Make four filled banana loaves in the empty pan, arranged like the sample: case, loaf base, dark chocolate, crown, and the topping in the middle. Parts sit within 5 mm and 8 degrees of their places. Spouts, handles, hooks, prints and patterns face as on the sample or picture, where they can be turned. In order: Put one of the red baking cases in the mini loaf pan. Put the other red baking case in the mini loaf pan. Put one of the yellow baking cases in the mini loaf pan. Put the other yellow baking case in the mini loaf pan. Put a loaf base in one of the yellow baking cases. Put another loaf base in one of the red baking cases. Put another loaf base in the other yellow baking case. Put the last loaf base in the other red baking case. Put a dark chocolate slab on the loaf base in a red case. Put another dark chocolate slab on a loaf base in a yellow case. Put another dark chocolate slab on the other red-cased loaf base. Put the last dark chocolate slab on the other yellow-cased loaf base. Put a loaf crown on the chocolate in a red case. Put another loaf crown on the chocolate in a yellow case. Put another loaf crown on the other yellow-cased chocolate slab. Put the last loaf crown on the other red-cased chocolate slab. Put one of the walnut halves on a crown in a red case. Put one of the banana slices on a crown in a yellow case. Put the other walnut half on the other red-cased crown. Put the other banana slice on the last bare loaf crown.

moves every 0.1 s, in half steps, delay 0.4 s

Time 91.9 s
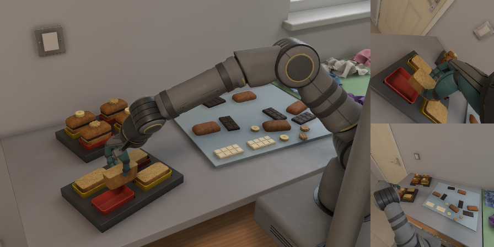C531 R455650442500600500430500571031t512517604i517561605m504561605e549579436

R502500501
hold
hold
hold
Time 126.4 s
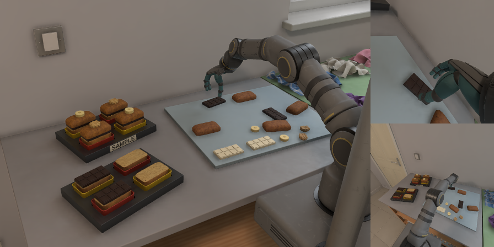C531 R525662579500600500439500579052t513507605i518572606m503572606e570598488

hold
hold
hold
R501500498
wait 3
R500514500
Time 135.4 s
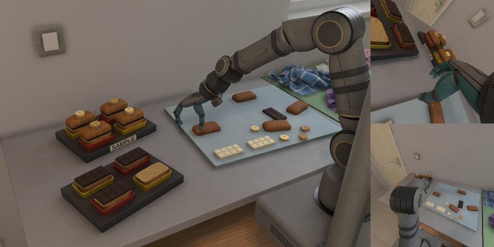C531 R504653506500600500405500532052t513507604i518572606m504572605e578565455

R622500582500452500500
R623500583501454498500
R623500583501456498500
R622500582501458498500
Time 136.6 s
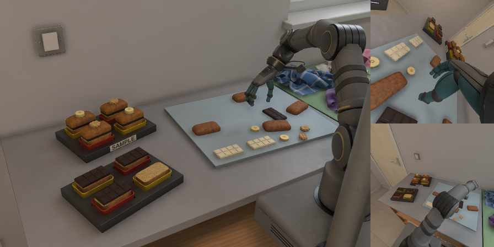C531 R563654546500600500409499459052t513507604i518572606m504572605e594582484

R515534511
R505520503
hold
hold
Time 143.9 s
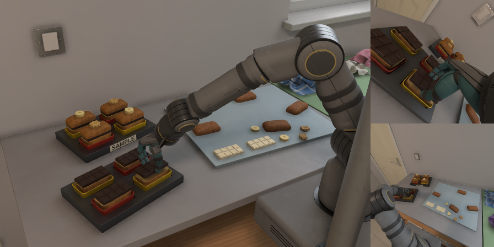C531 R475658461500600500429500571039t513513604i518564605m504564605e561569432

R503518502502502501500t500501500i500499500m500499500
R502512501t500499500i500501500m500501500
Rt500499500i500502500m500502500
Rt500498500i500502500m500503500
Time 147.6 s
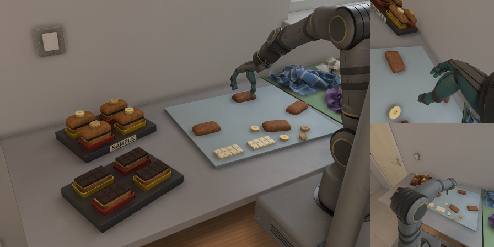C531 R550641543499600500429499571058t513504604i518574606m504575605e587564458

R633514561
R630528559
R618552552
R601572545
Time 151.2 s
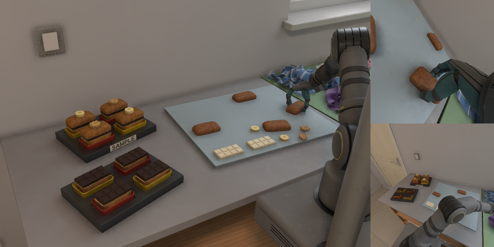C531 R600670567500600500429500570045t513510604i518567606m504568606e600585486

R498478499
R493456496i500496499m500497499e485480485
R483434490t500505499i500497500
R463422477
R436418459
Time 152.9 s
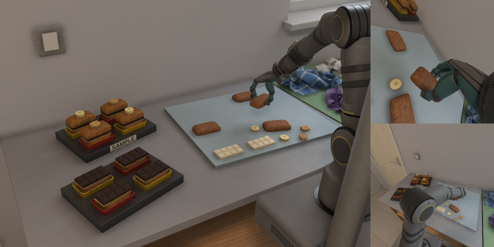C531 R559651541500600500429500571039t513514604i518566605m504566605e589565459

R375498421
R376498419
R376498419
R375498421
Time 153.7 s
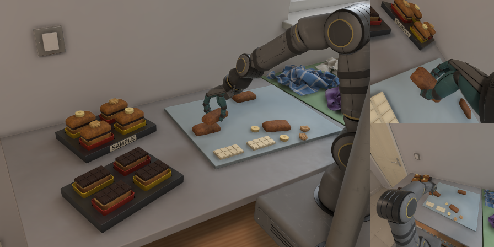C531 R516651513500600500429500570038t513515605i517565606m504565605e580562447

R376500419
R376498419
R379500421
R383502423
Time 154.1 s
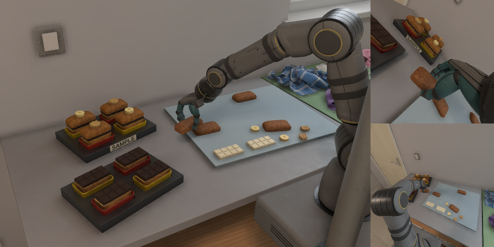C531 R495651500500600500429500570037t513515604i517565606m504565605e570565442

R391508428
R406512438
R428516453
R451520468
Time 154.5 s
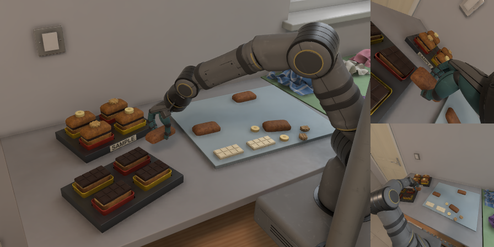C531 R475652487501600500429500571037t512515604i517565606m504565605e557572435

R473520483
hold
hold
hold
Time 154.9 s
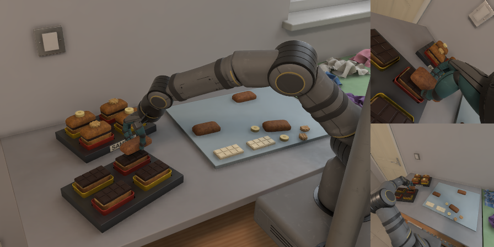C531 R461654478500600500429500571037t512515604i517565606m504565605e549579432

Rt500505500i501497500m500497500
hold
hold
hold
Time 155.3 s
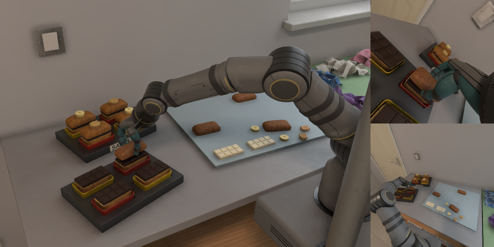C531 R460656477500600500429500570037t512515604i517565606m504565605e548581431

hold
R503498504
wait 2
R503508502500502500500
R503518502t500503499m500498499
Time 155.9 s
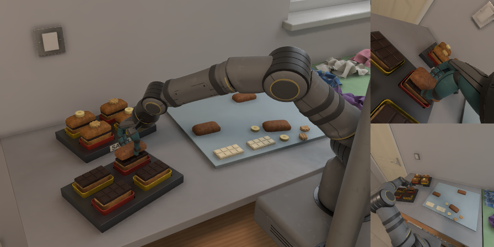C531 R460656477500600500429500570036t512515605i518564606m504564606e548580431

R503518502t500501500i500499500m500499500
R502512501t500499500i500501500m500501500
Rt500499500i500502500m500502500
Rt500498500i500503500m500503500
R502500501t500498500i500503500m500503500
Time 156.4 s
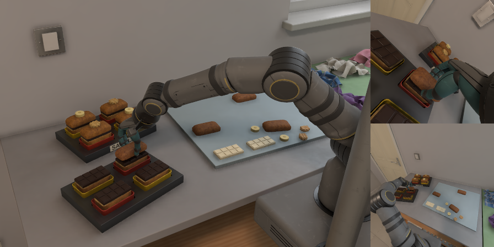C531 R460657477500600500429500571036t512515605i518564606m504564606e547581431

Rt500495500i500505500m500505500
Rt500492500i500508500m500508500
hold
hold
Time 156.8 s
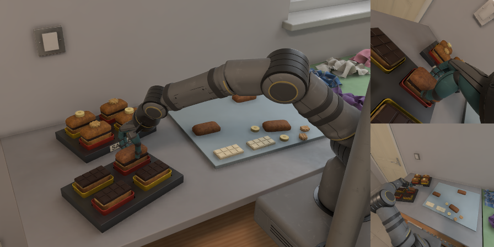C531 R460659477500600500430500571041t512513605i518567606m504567606e547581431

hold
Ri499500500
hold
hold
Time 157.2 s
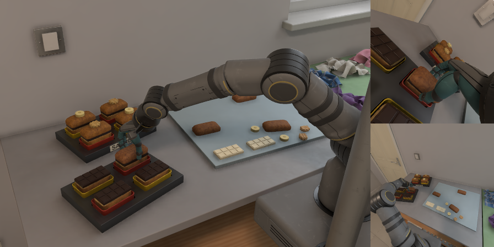C531 R460659477500600500430500571057t512505605i518574606m504574606e547581431

R502484501m500499500
R503468504t500499500i500501500m500500499
R511450513
R525444530
R547450556500504500500m500501500
R567464581
R582478599500506500500
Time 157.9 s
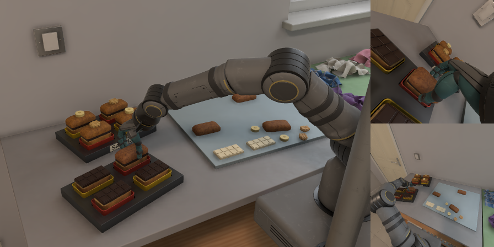C531 R460656477500600500430500571057t512505605i517574606m504574605e548580431

R591488608500508500500
R594494610500508500500
R596496611500510500500
R596498611500510500500
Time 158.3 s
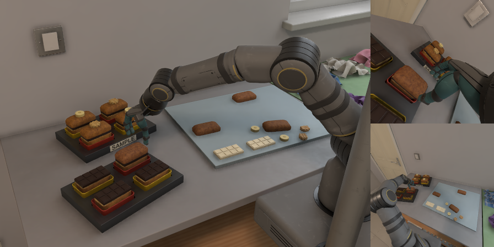C531 R468648486500600500431500572058t512504605i517575606m504575605e554574436

R595498613500510500500
R595500613500510500500
R595500613500510500500
R595500613500512500500
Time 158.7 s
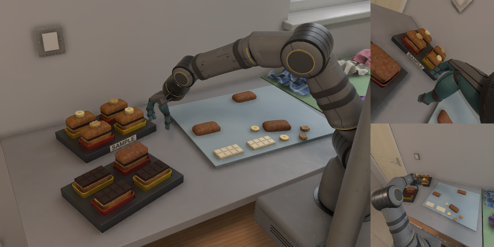C531 R483647504500600500434500575058t512504605i517575606m504575605e561570443

R594498610500512500500
R594498610500512500500
R593498612500512500500
R595500613500512500500
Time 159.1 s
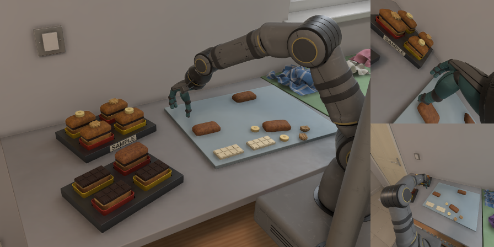C531 R498647522500600500439500579058t512504605i517575606m504575605e566569451

R595500613500512500500
R594500610500510500500
R594500610500510500500e515530559
R594500610500510500500
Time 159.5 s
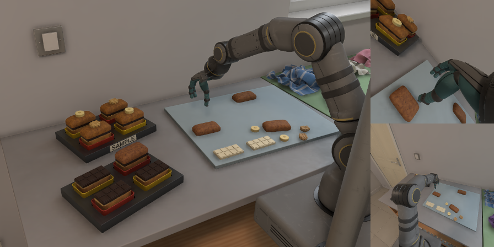C531 R513647540500600500444500583058t512504605i517575606m504575605e570571460

R593502612500510500500
R593506612503510499500
R594514610502508501500
R588528604502508501500
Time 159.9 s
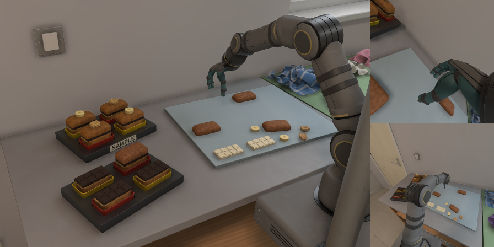C531 R528647558500600500449500586058t512504605i517575606m504575605e573575470

R581544593500506500500
R562558574
R544564552500504500500
R525558530
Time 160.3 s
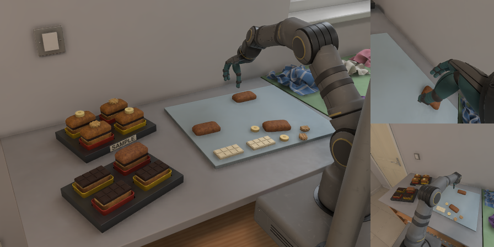C531 R544649576500600500454500589058t512504605i517575606m504575605e577585482

R513548514
R504530505
hold
R500504500
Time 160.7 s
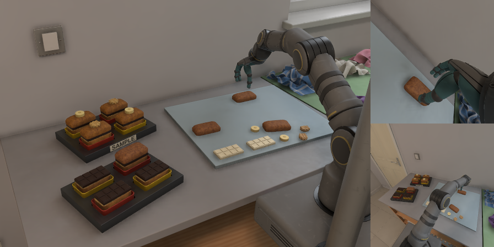C531 R553658588500600499456501590058t512504605i517575606m504575605e580596491

hold
hold
hold
hold
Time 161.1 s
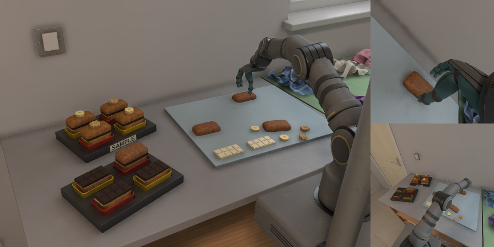C531 R554663589500600499456500590058t512504605i517575606m504575605e580598492

R501500498
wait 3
R498512499
R498528499
R500538500
R500538500t500501500m500497500
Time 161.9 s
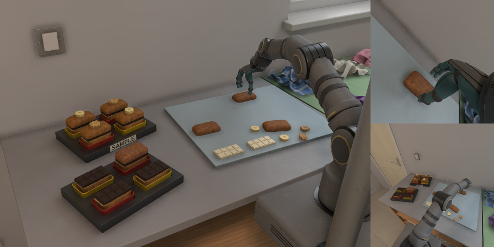C531 R554663589500600500456500590058t512504605i517575606m504575605e580598492

R500528500t500504500i500497500m500495500
R500518500
Rm500495500
Rt500504500i500497500m500495500
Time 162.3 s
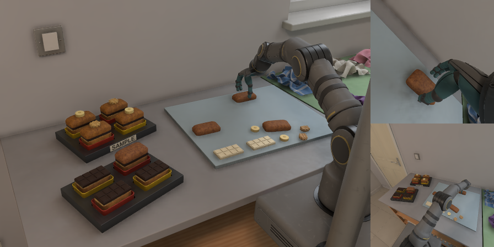C531 R554668589500600499456500590058t512504605i517575606m504575605e580599493

Rm500495500
Rt500503500i500497500m500495500
Rt500499500i500497500m499500500
Ri500497500m500501500
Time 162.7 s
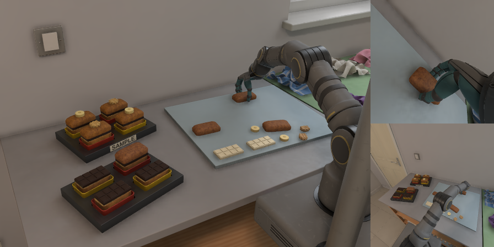C531 R554670589500600499456500590050t512508605i517572606m504569605e580600493

Ri500496500
Ri500495500
Ri500495500
Ri500497500
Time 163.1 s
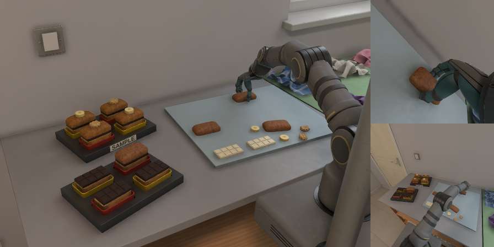C531 R554670589500600500456500590047t512509605i517569606m503567605e580600493

Rt501505500m500498500
Rt501506499i500498499
Ri500497499
Rt500505500i500495499m500498500
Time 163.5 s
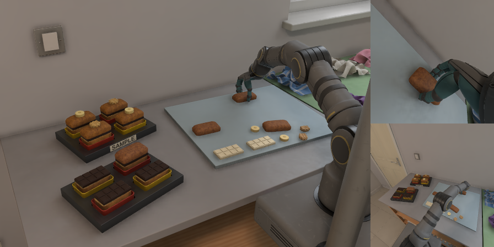C531 R554670589500600500456500590046t512507605i517565606m503568605e580600493

Rt500505500
Rm500498499
R503496499
R503488499
R501474498
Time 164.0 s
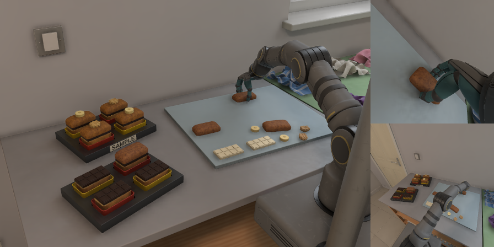C531 R554670589500600500456500590043t513510604i518564605m504565605e580600493

R500460500
R500448500
R500448500
R500456500
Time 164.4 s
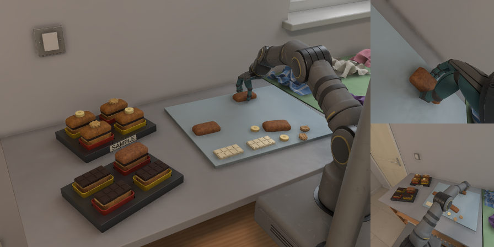C531 R554670589500600500456500590041t513510604i518564605m504564605e580600493

R500470500
hold
hold
hold
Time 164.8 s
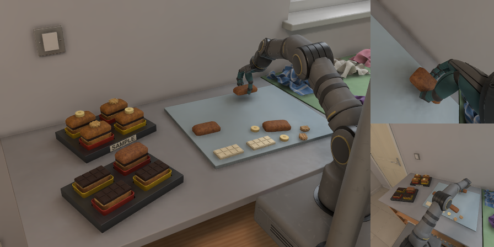C531 R554661589500600500456500590040t513511604i518563605m504564605e580597492

hold
Rt500505500i500496500m500498501 B498503500
B494513500
B488527500
B482540500
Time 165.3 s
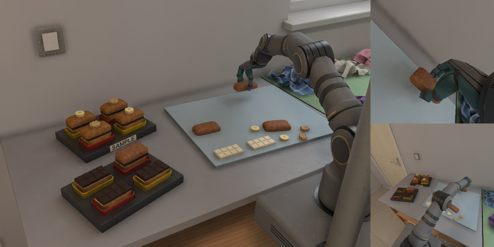C531 R554659589500600500456500590040t513511604i518563605m504564604e580596491

B478549500
B476554500
B476554500
B477550500
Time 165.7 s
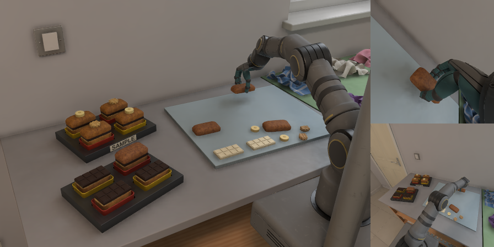C531 R548660581500600499456501590038t512512605i518562606m504563606e574596483

Rt500506499i500495499m500497499 B481542500
B486531500
R503502502500500500500 B493517500
hold
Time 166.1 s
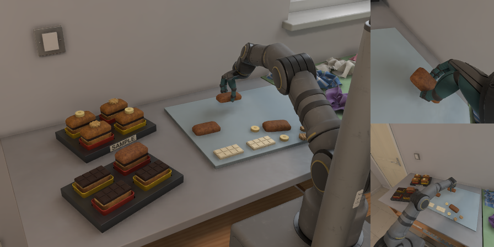C531 R533659561500600500456500590038t512512605i518562606m504563606e559596464

hold
R501500503
hold
hold
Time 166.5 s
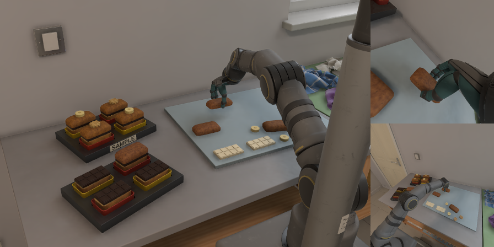C531 R527659554500600500456500590036t512513604i518561605m504562605e553596456

hold
R500496500
R497484496
R493468492500498500500
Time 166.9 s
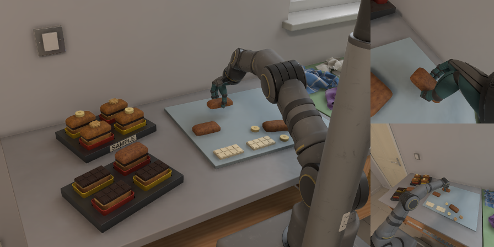C531 R527659554500600500456500590036t512513604i518561605m504562605e553596456

R480454478
R463444459500496500500
R440448435500494500500
R423456413500492500500
R410472399500492500500
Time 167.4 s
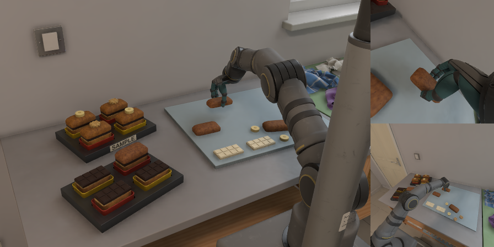C531 R527658554500600500456500590036t512513604i518561605m504562605e553595456

R403482391500490500500
R402492388500490500500
R400496387498488499500
R402498388498488499500
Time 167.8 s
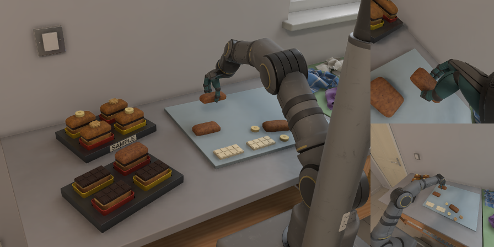C531 R519650545500600500454500589036t512513604i518561605m504562605e550585449

R401498390497486501500
R400500389499486502500t501505500
R401500390499486502500
R400500387500488500500
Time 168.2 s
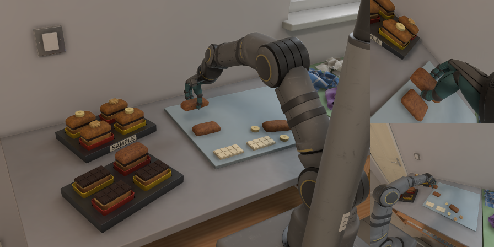C531 R501647525500600500448500586036t512513604i518561605m504562605e545575434

R401498390500488500500
R401498390500488500500
R401498390500488500500
R400498389498488499500
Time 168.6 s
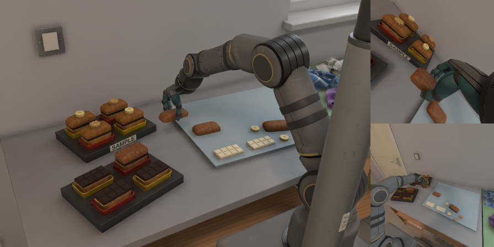C531 R484647507500600500442500581036t513513604i518561605m504562605e541571425

R402500388498488499500
R401500390499488502500
R401502390499490502500
R403506391499490502500e455524450
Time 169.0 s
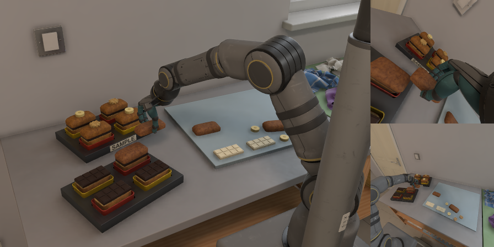C531 R470647491500600500437500578036t513513605i518561605m504562605e537571418

R407510395500492500500e454528451
R421520412
R440530432
R463536459
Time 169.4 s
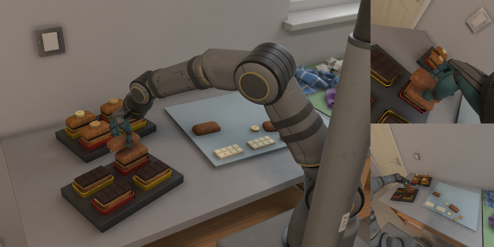C531 R451648470500600500432500573036t513513605i518561605m504562605e530573409

R484538480
R496526495
hold
R502504501
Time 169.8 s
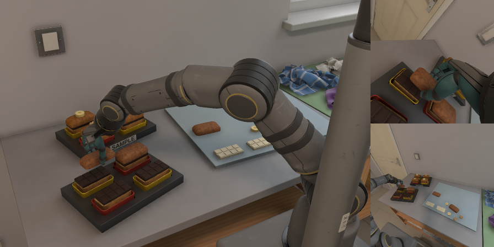C531 R439651456500600500430500571036t513513605i518561605m504562605e523578403

hold
R502500501
hold
hold
